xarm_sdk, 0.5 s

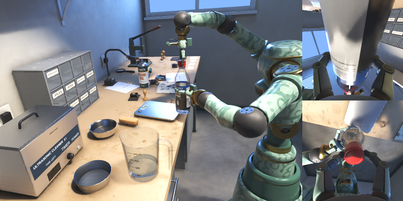R 438 42 275, 1 -1 -100, 27 -96 2, 31, tips 0 -19 96, 0 23 97. L 439 41 157, 65 -76 0, 76 65 0, 55, tips 0 33 96, 0 -33 97. Camera 312 976 519, 26 -88 -41, -96 -25 -7
right.set_servo_cartesian([437.8, 41.7, 275.4, 179.0, -0.6, 15.8])
right.set_gripper_position(321)
right.move_thumb(0.0, -19.1, 95.7)
right.move_index(0.0, 23.2, 96.7)
left.set_servo_cartesian([439.3, 40.7, 157.0, 128.4, 89.9, 78.8])
left.set_gripper_position(560)
left.move_thumb(0.0, 32.5, 96.2)
left.move_index(0.0, -33.2, 97.2)

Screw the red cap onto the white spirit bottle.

right.set_servo_cartesian([438.2, 41.7, 271.4, 188.3, -12.7, 24.1])
right.set_gripper_position(684)
right.move_thumb(0.0, -38.8, 96.2)
right.move_index(0.0, 39.1, 96.7)
left.set_servo_cartesian([439.3, 40.6, 157.3, -87.0, 90.0, 223.1])
left.set_gripper_position(410)
left.move_thumb(0.0, -0.2, 87.2)
left.move_index(0.0, 14.4, 76.0)
